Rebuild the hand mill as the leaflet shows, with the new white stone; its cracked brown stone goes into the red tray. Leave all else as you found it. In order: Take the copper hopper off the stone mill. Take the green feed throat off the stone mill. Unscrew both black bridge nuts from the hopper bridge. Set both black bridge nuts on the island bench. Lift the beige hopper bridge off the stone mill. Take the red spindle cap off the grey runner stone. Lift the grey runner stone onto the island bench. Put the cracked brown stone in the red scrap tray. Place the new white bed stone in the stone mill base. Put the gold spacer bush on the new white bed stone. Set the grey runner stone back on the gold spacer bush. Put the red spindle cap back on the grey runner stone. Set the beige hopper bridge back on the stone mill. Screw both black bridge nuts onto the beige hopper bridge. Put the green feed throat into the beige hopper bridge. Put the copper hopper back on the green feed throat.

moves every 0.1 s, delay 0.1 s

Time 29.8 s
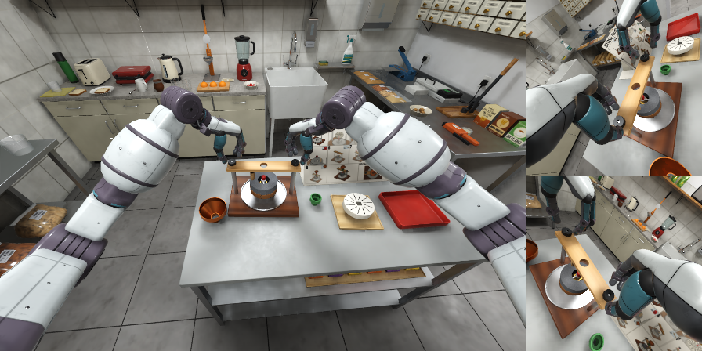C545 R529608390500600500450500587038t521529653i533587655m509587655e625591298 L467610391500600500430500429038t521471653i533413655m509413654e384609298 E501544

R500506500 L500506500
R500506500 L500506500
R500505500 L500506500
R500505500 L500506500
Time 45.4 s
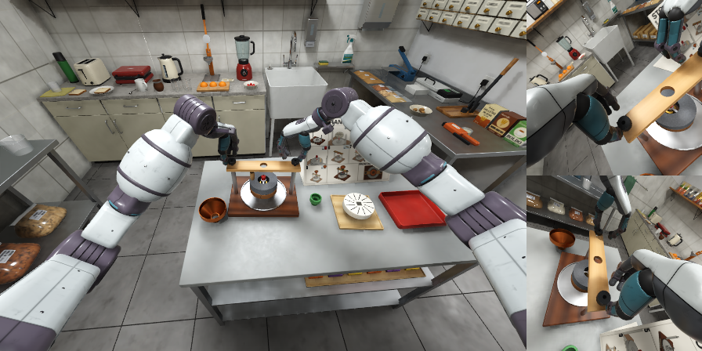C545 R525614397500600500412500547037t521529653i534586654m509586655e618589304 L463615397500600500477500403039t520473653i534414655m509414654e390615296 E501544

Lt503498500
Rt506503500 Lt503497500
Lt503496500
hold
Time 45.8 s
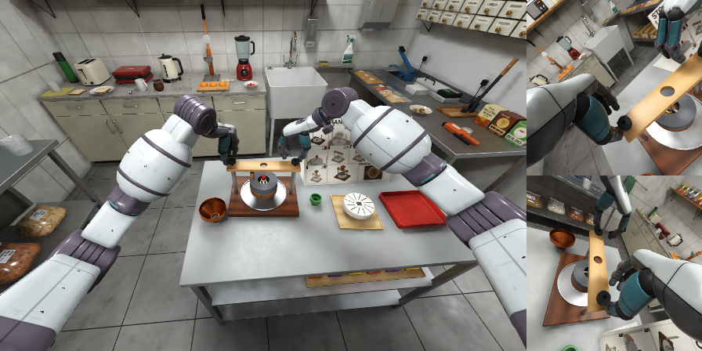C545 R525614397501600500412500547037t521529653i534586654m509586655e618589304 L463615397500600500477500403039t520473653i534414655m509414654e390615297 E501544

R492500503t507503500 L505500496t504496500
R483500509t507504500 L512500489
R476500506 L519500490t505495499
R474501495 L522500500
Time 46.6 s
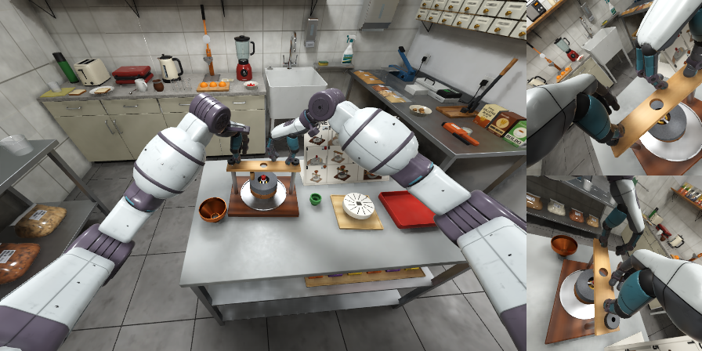C545 R515613393501600501412500547034t526532653i534586654m509586655e614591307 L473615400500600500477500403033t525467653i534414655m509414654e397615301 E501544

R523500492 L482500512t497502500e490493500
R524500505t497498500 L479500499t497504500
R518499517 L482499488
R507500525t496501500 L488502480t499505501
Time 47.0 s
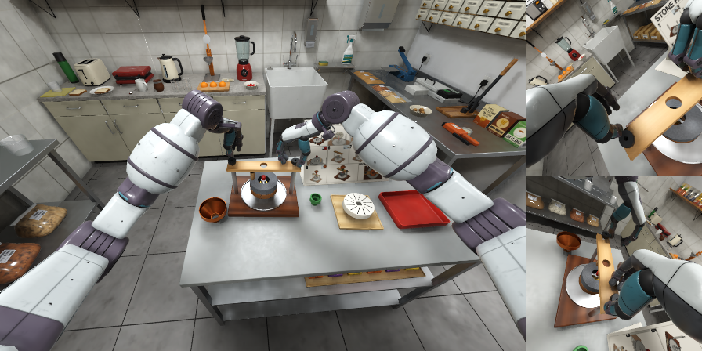C544 R525614392500600501412500547038t523528654i534586654m509586655e621591302 L466614403500600500477500403031t521466652i534414655m509414654e394613302 E501544

R493501525e485495516 L498503474t501507501
R481500519t499504499 L508502471t502506502i500502500
R475499507t501503499 L511501478t504501501i500505500m500503501
R475499495t502503499 L506499490i500508500m500507501
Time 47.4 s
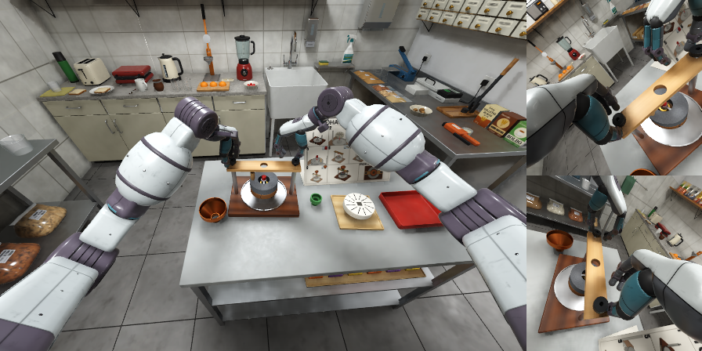C545 R521614400500600500412500547037t518529653i534586654m509586655e616589306 L466615392500600501477501403037t520472654i534415655m509414654e390616295 E501544

R482500485t502501500 Lm500509500
R493501477t502500500 Li500507500
R507500477t501499501 Lm500506500
R519499482 Lt500493499i499503499m500501499
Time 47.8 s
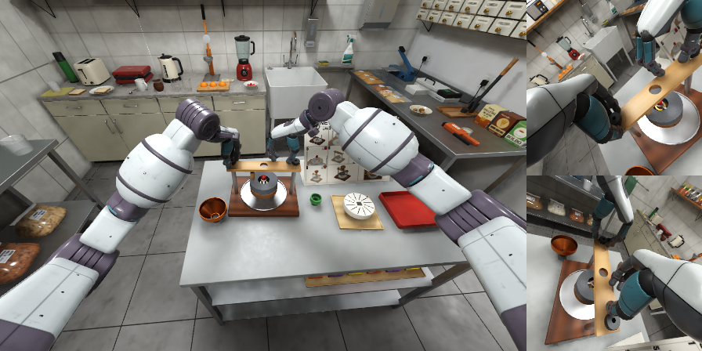C545 R515614392501600500412500547035t521531653i534586654m509586655e614591307 L467615391500600500477500403027t521470654i534423655m509423655e390616295 E501544

R527500492 L501500499t501487497i499505498m500503498
R531501503t499498500 Lt501481495i498508496m500506496
R524501507 Li498509497
R510500505 Lt502485496i498511497m500509497
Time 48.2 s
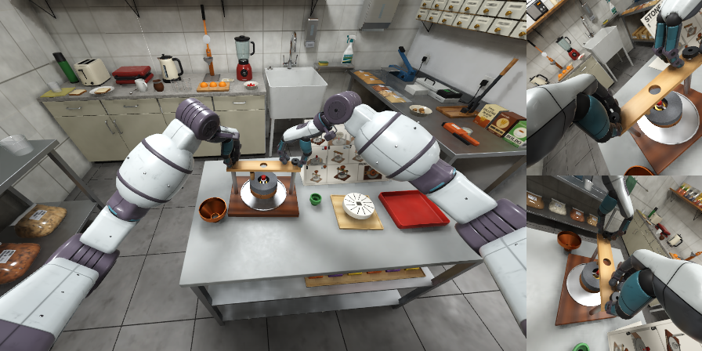C544 R526613390500600501412500547036t522530653i534586654m509586655e622590301 L466615391500600500477500403019t521463652i534424654m509424653e389616295 E501544

Lt501490498i499508498m500506498
Rt500501500
Rt500504500i499497500m500496500 Li499507498
Rt500508500i499493500m500492500 Lt502488497
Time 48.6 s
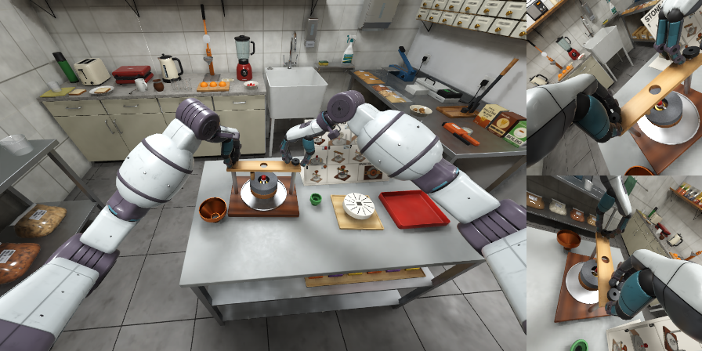C545 R527614391500600500412500547036t521530653i534586654m509586655e623590300 L467615391500600500477500403019t521464653i534424655m509424654e390616295 E501544

Rt500510500i500490500m500490500 Lt502486497i498508498m499506498
Rt500504500i500495500m500495500 Lt502489498i499507498m499505499
R500500500t500498500m500499500
Rt501507498i499497499m500496498 Lm500505498
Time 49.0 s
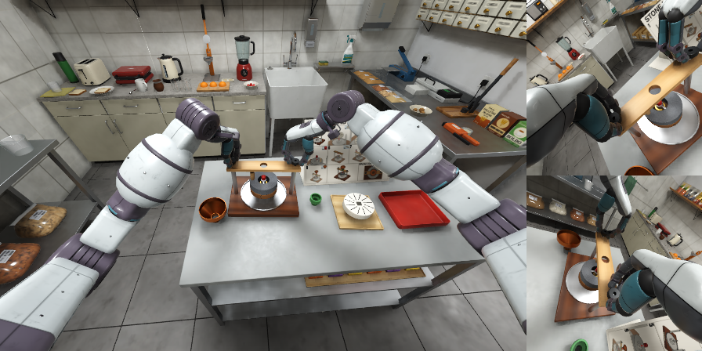C545 R527613391500600500412500547023t521535654i534579655m509578655e623590300 L467615391500600500477500403019t521464653i534424655m508424654e390616295 E501544

Rt501515496i499494498m500493497 Lt501490497
Rt502521494i499492497m500491496
Rt501519495
Ri499491498
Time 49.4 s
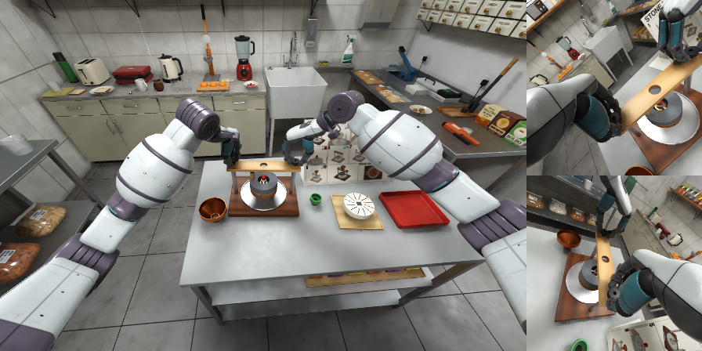C545 R527614391500600500412500547020t522537653i534578654m509577654e623590300 L466615391500600500477500403019t521464653i534424655m509425654e390616295 E501544

hold
hold
hold
R500500500500496500500 L500500500500496500500
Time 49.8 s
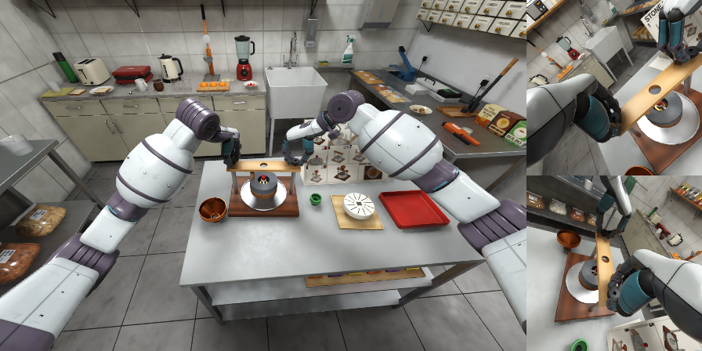C545 R527614391500600500412500547020t522537653i534578655m509577654e623590300 L467615391500600500477500403019t521464653i534424655m509425654e390616295 E501544

R500500500500491500500 L500500500500490500500
R500500500500487501500 L500500500500487500500
R500500500500486501500 L500500500500487500500
R499499500499487500500 L500498500500487500500t502488497i498508497m500506497
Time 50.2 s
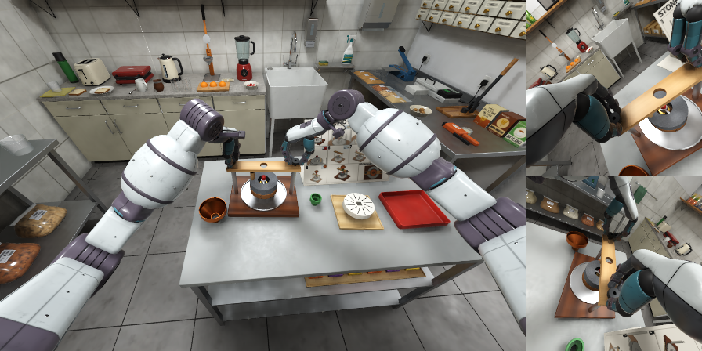C545 R528614391500600500406499534020t522538653i534578655m509577654e622590301 L466615391501600500492500400019t521464653i534424655m509425654e392617295 E501544

R499496500499488500500 L500496500500487501500t501489498i498507498m500505498
R499495500500488500500 L500495500500488501500t501488497i498508498
R500495500500488500500e494492509 L500495499500488500500t501486497m500506498
R500495500500487500500 L500495499500488500500t501488497m500505498
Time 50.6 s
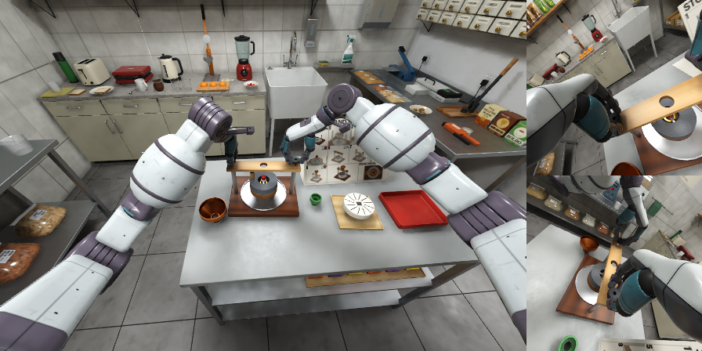C545 R527612391500600500401500515020t522537653i534578655m509577654e619589304 L466613391500600500511500401019t522464653i534425655m509425654e396618297 E501544

R499494501500488500500 L500494500500488501500t501489497i499507497
R499497500499491500500 L500496500499491501500m500505498
Lt501488497i498508497
Lt501489497i498507498
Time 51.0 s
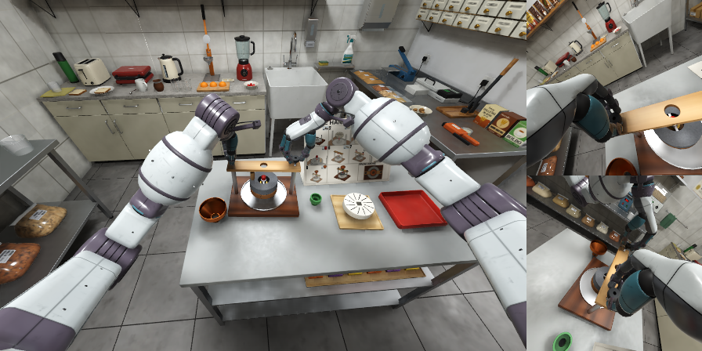C545 R527610391499600500400499500020t522537653i534578655m509577654e616586308 L466611391500600500526500403019t522464653i534425654m509425654e401618300 E501544

hold
R500499500
R500492500 L500493499
R501482499500501499500 L500482497500501500500
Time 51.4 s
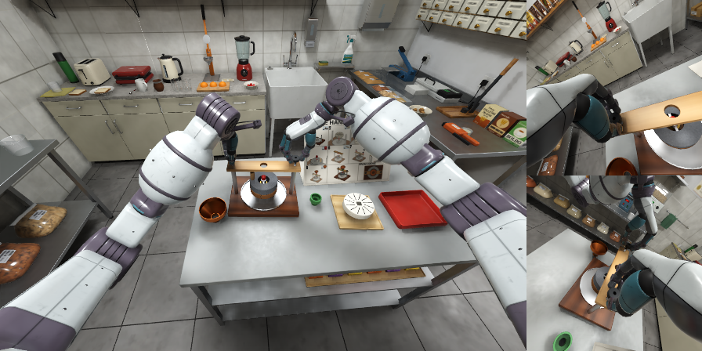C545 R527610391500600500400500500020t522537653i534578655m509577654e616586308 L466611391500600500526500403019t521464653i534424655m509425654e401618300 E501544

R505480493501506499500 L498484486500506500500
R510487485500512500500 L495498470500512500500e477504483
R514499478500516500500 L493515458500516500500t501488497i499508498
R514507476500517500500 L493523456500517500500t502486497m500506498
